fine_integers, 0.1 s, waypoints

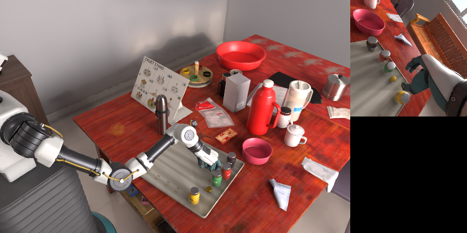R 525 -573 177, 0 1 -100, 44 -90 -1, 39, tips 15 20 124, 24 74 125, 6 73 125, -10 40 66, -21 39 59. Base. Camera -176 -959 1124, 60 49 -64, 63 -77 0
52537,-57258,17666,-30549,-7063,-8,3891,1502,1972,12428,2385,7384,12540,635,7340,12518,-962,3996,6569,-2147,3893,5933,0,0,0

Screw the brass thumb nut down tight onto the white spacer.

52822,-58516,9638,-30657,-6625,43,3865,1438,1952,12434,2384,7466,12516,636,7377,12606,-963,3978,6502,-2132,3898,5900,18,88,-14
